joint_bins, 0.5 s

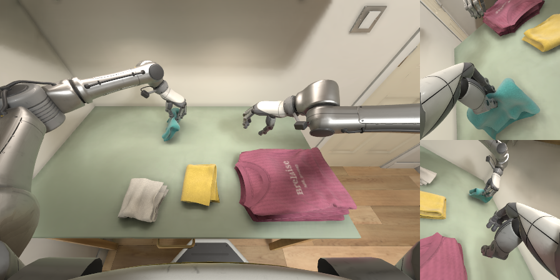R joints 74 82 -85 135 60 -27 31, 547 -174 918, 10 14 -98, 56 81 18, 45, tips 14 20 134, 24 82 135, 6 82 135, -11 83 132. L joints 73 51 -68 88 104 -66 -41, 683 162 855, -1 15 -99, -2 99 15, 8, tips 15 -32 135, 26 -55 136, 4 -57 136, -11 -53 132. Torso joints 630. Base. Head 0 49. Camera 134 -1 1325, 66 0 -76, 0 -100 0

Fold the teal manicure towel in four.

128 128 128 128 128 128 128 111 128 128 128 128 128 128 128 128 128 128 128 128 131 145 144 141 144 121 129 0 128 128 129 128 128 128 128 128 128 128 128 128 128 128 128 128 128 128
